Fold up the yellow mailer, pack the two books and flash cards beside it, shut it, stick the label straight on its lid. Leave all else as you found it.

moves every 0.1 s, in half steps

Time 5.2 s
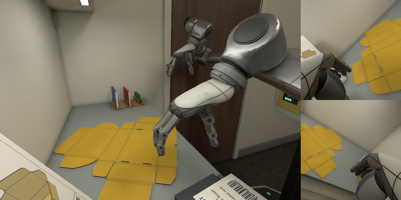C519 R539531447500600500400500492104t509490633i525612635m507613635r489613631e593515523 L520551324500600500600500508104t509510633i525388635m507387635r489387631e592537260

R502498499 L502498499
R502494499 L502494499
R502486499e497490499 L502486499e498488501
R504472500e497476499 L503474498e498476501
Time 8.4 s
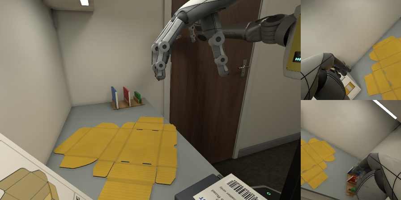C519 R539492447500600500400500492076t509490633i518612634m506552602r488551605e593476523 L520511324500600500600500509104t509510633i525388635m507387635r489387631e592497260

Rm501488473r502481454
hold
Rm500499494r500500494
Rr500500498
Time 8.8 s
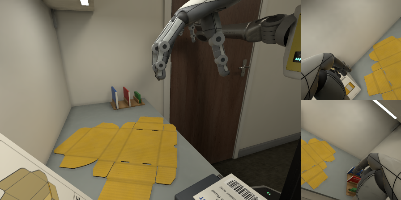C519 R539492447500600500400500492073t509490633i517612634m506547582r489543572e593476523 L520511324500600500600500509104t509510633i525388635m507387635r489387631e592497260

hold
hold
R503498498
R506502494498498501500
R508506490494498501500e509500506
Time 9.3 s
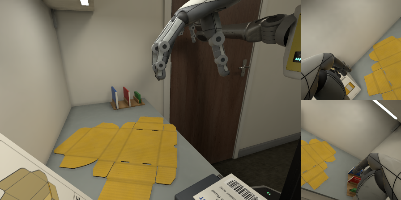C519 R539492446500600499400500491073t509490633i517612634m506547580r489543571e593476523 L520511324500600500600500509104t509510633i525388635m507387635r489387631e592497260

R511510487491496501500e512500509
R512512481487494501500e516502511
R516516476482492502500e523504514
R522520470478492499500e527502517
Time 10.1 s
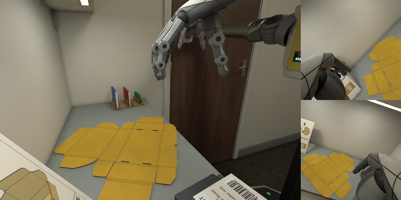C519 R549500432504594467402497481074t509490633i517612634m506547580r489543571e606474531 L520511324500600500600500509104t509510633i525388635m507387635r489387631e592497259

R557510447453494489500e547492520
R562502444446498484500e550494521
R566490439438502475500e545492517
R563468434425508462500e535496511
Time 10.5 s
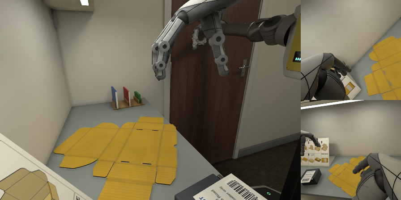C519 R563498418516572432402504481074t509490633i517612634m506547580r489543571e616471535 L520511324500600500600500509104t509510633i525388635m507387635r489387631e592497260

R543440429406518438500e516512507
R505414436393528413500e487542501
R459406452392532392500e457568491
R420416469395530379500e439582481
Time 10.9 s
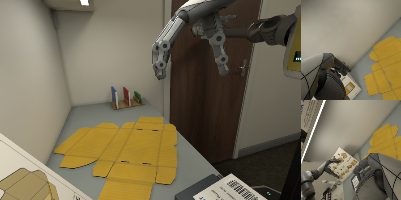C519 R561478405520492402418554479074t509490633i517612634m506547580r489543571e615477535 L520511324500600500600500509104t509510633i525388635m507387635r489387631e592497260

R393440479403526372500e427592469
R375470483409524366500e424590460
R365504486417522363500
R362540486423522362500
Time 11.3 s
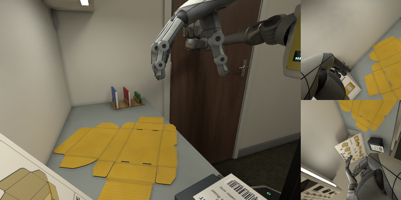C519 R531472403465440428485580442074t509490633i517612634m506547580r489543571e600494527 L520511324500600500600500509104t509510633i525388635m507387635r489387631e592497260

R370580486432524361500
R382612488438526360500
R404638488447530364500e457550453
R427656488454534367500
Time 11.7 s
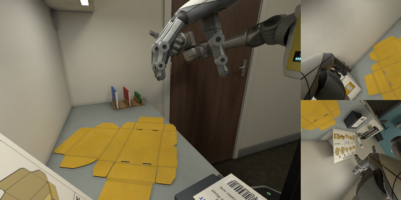C519 R505499401410483460533534412074t509490633i517612634m506547580r489543571e589506517 L520511324500600500600500509104t509510633i525388635m507387635r489387631e592497259

R457666487462536369500
R482660485468538374500
R502646485474540380500
R519624486481542388500
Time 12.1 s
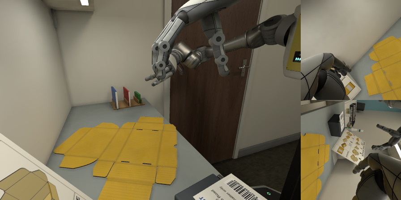C519 R501535399421559481514487402074t509490633i517612634m506547580r489543571e583513508 L520511324500600500600500509104t509510633i525388635m507387635r489387631e592497259

R530596488487544398500
R534568491492542411500
R534544491497538427500
R534528494500534439500
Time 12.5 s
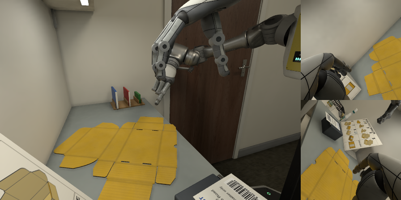C519 R510551398466594494475485404074t509490633i517612634m506547580r489543571e577513501 L520511324500600500600500509104t509510633i525388635m507387635r489387631e592497259

R528518497502530450500
R526510496504524460500
R522504498503518470500
R516500500502512480500
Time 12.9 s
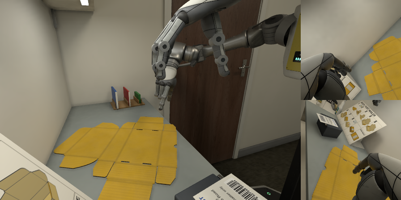C519 R516554398493600499457496410074t509490633i517612634m506547580r489543571e573511498 L520511324500600500600500509104t509510633i525388635m507387635r489387631e592497259

R509498499502508487500
R504500500
hold
R503498501
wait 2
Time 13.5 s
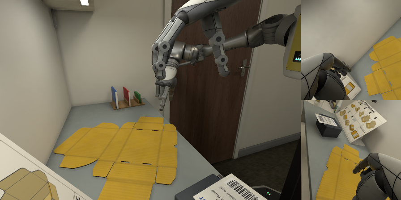C519 R516554398497600500454499411074t509490633i517612634m506547580r489543571e572510497 L520511324500600500600500509104t509510633i525388635m507387635r489387631e592497259

hold
R503498501
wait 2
R503498501
B499496503
B497485513
B494471527
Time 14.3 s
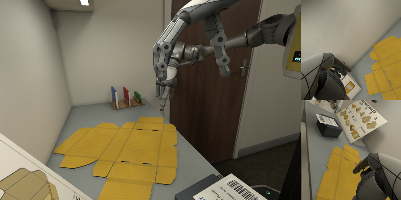C519 R517554397497600501456499410074t509490633i517612634m506547580r489543571e571510498 L521511323500600500599500510104t509510633i525388635m507387635r489387631e595497261

R505496509 B492458539
B491449546
B491444550
B491446549
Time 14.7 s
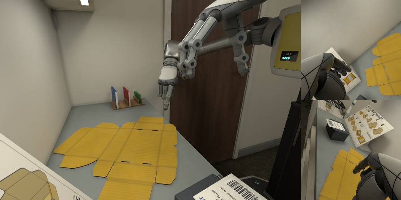C519 R519553398496600500468499405074t509490633i517612634m506547580r489543571e559510504 L533510326500600500597500523104t509510633i525388635m507387635r489387631e613497272

B492454542
B493466531
B496481518
hold
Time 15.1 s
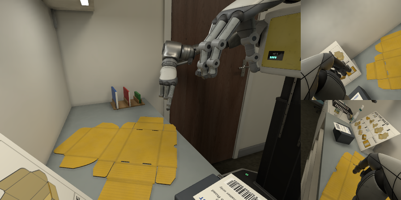C519 R519554399497600499477498403074t509490633i517612634m506547580r489543571e550510507 L540510328500600500595500532104t509510633i525388635m507387635r489387631e626497282

hold
hold
hold
hold
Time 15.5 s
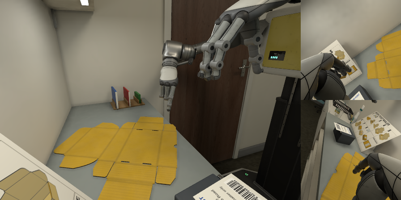C519 R520554397497600500477499403074t509490633i517612634m506547580r489543571e550510507 L540511326500600500595500532104t509510633i525388635m507387635r489387631e626497282

hold
hold
hold
hold
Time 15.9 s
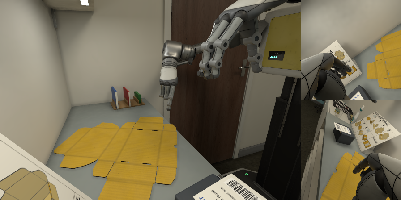C519 R520554398497600499477499403074t509490633i517612634m506547580r489543571e550510508 L540511327500600500595500532104t509510633i525388635m507387635r489387631e626497282

hold
hold
Li499500500m500505500r500501500
Li496500500m499530495r499519501
Li494500500m499557473r499551488
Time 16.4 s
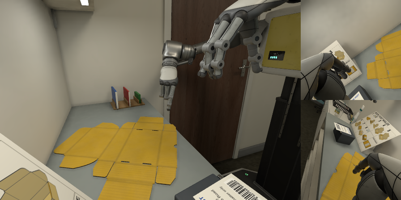C519 R520553398497600499477499403074t509490633i517612634m506547580r489543571e550510508 L540511327500600500595500532095t509510633i522387635m506409633r488400632e626497282

Li493500500m500554455r500565456
Lm501530454r501545447
Lm501509477r502516460
Lm501503492r501502484
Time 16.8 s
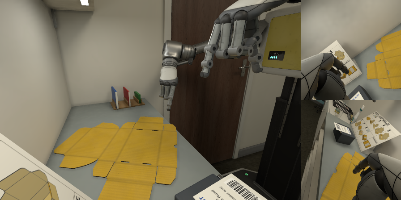C519 R520553398497600499477499403074t509490633i517612634m506547580r489543571e550510508 L540511327500600500595500532074t509510633i517388634m507453585r489457577e626497282

Lm500501496r501501493
Lm500500496r500499495
hold
hold
hold
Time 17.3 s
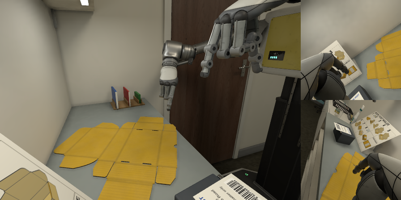C519 R520554398497600499477499403074t509490633i517612634m506547580r489543571e550510508 L540511327500600500595500532073t509510633i517388634m507453581r489456571e626497282

R472512484 L514528531498504508500t501496501i500504502
R440526467 L525558560494508518500i500507502
R427532458 L529572571495510522500t501494500i500507501
R426530456 L530572573495512522500t501496500i500506500
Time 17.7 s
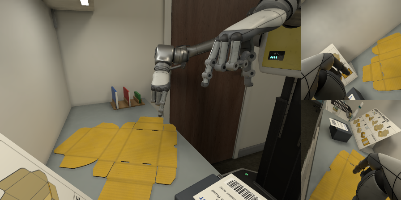C519 R509558392497600500477499403074t509490633i517612634m506547580r489543571e547511499 L544520337490599497595511528065t509505634i517395636m507453581r489456571e628506283

R427530458 L532572572495512522500t501496500
R428530459 L532572572496510521500t501495500i500504500
R428530459 L532572572496510521500i500505500
R434528461 L530574573495512522500t501495500i500505500
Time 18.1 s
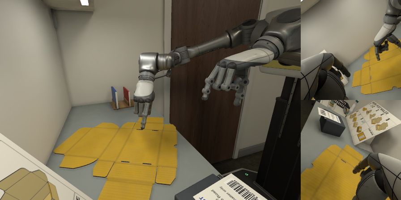C519 R493565383498600500477499403074t509490633i517612634m506547580r489543571e545512483 L549536352474596495594527520056t510499634i517400636m507453581r489456571e631523288

R459516476 L529574571495512522500t501495500i500505500e519576535
R486504492 L530574573495510522500t501494499i500505498e522572536
L530572573495510519500t502493496i500505497
L530574573495512519500i499505495
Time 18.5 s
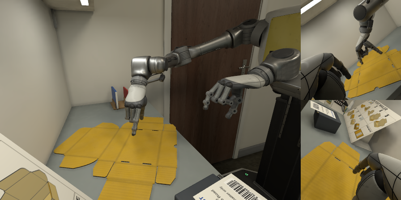C519 R488568380497600500477499403074t509490633i517612634m506547580r489543571e545512476 L555551367458591493590542511045t512491633i517408634m507453580r489456571e636539296

L529574571495512522500t501495495i499505495
L528576569495510522500t502494494i500505494e531560540
L527574568496510521500t501495494i500504495e527550537
L526570566495512519500t501496495i500504495e526544535
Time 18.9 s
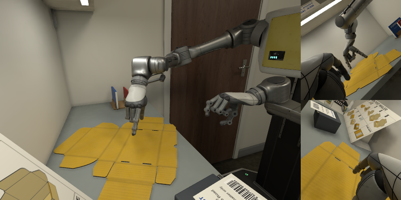C519 R488568380497600500477499403074t509490633i517612634m506547580r489543571e545513476 L560567382444582493583556502033t514484625i516415626m507453580r489456571e642553305

L519544542498508513500i500505497e516526523
Lt500498499e506506506
hold
Lt500497500
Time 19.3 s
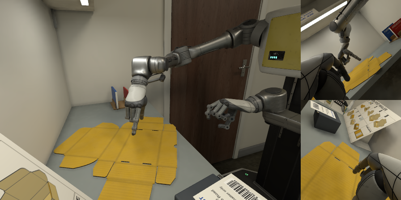C519 R488568380497600499477499403074t509490633i517612634m506547580r489543571e545513476 L562572387439579494579561499029t514481623i517419623m507453580r489456571e645556309

Lt499500502i500502500
L501498502t500496501i501506499m500500498r500500498
Lt500499499i500499500m500500499r500501500
Lt500498498i500502499r500501500
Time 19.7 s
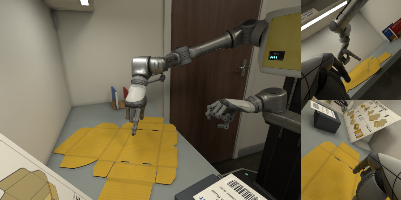C519 R488568380497600499477499403074t509490633i517612634m506547580r489543571e545513476 L562572387439579495579561499025t515479623i517422623m507453579r489457571e645556308

Lt500500499i499497501m500500501r500500501
hold
hold
Li500499500
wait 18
R502520499
R501540497
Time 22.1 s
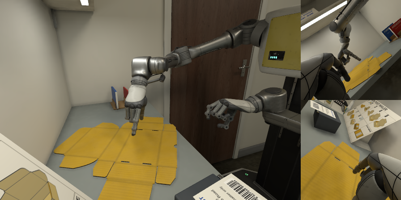C519 R488569380497600499477499403074t509490633i517612634m506547580r489543571e545513476 L562572387439579495579561499026t515479622i517420624m507453580r489457571e645556308

R502552496
R501548497
R502538499
R502526499 L503498501498500501500
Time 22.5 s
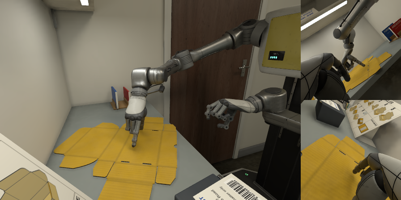C519 R487580379497600500477499403074t509490633i517612634m506547580r489543571e547518472 L562572387439579495579561499026t515479622i517420624m507453580r489457571e645556308

R503522501
R503518501
R503512501
R504510502
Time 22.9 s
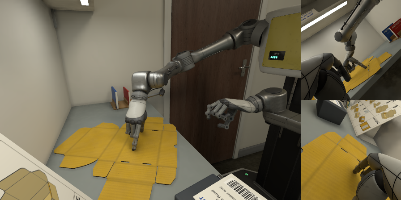C519 R487583379496600500477499403075t509489633i516612634m506547580r489543571e548520471 L562572387439579494579561499026t515479622i517420624m507453580r489457571e645556309

R504510502500500500500
hold
Rt500502500
Rt500502501
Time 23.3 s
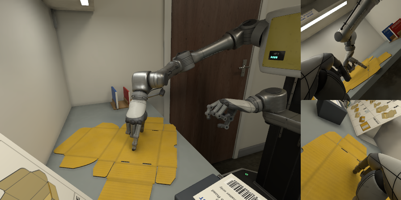C519 R487583379496600500477499403075t509488632i516612634m506547580r489543571e548520471 L562572387439579494579561499026t515479622i517420624m507453580r489457571e645556309

Rt500503501
Ri500498500
Ri500497501
Rt500504501i500495502
